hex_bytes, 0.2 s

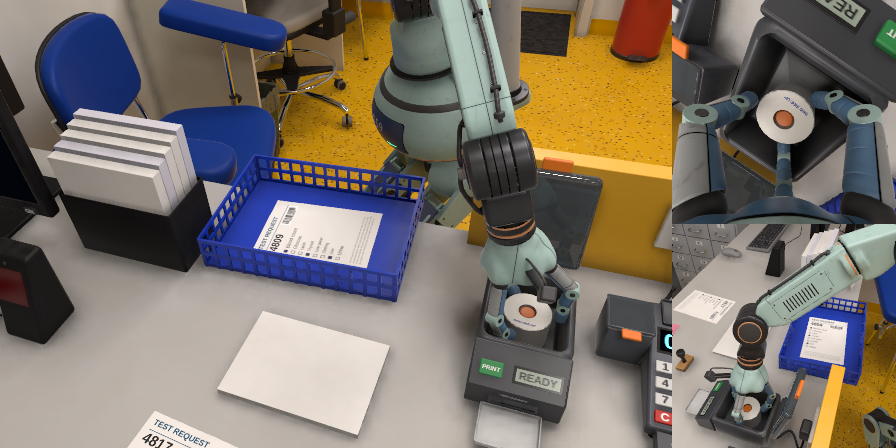R 240 641 509, 27 96 -12, -90 29 32, 67, tips 0 -42 147, 36 21 146, -36 21 146. Camera 707, -3 67 74, 100 5 0

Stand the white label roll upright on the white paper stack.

7FD81884780080080086C800800800800800800800800800
